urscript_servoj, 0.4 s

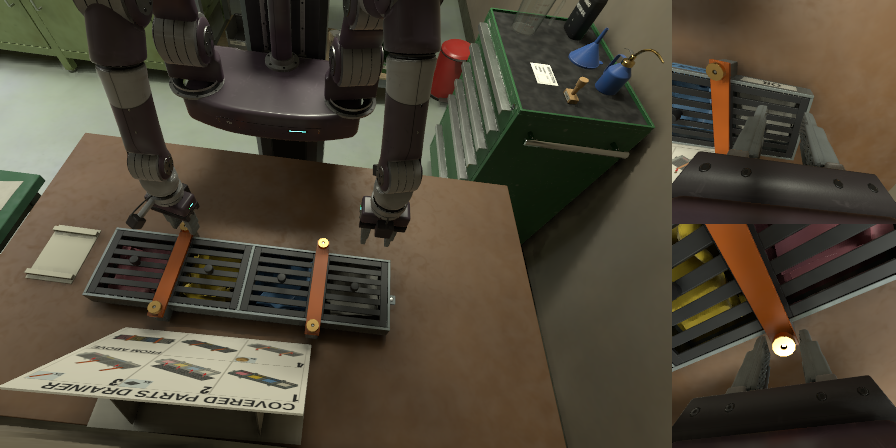R joints -1 8 65 91 0 17 -165, 357 -182 72, 0 0 -100, -24 -97 0, 38. L joints 15 19 25 111 0 25 -16, 383 278 156, 0 0 -100, 0 100 0, 42. Torso joints 809. Base. Camera 770 166 812, -53 3 -85, -8 99 8
servoj([-0.0237, 0.1312, 1.1294, 1.5837, 0.0007, 0.2923, -2.8740]) # right
rq_move(152) # right
servoj([0.2705, 0.3372, 0.4384, 1.9334, 0.0012, 0.4310, -0.2708]) # left
rq_move(140) # left
set_torso([0.809])
set_base([0.000, 0.000, 0.0000])

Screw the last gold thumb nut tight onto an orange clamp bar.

servoj([-0.0247, 0.1268, 1.1322, 1.5877, 0.0009, 0.2848, -2.8660]) # right
rq_move(208) # right
set_base([0.000, 0.000, -0.0001])
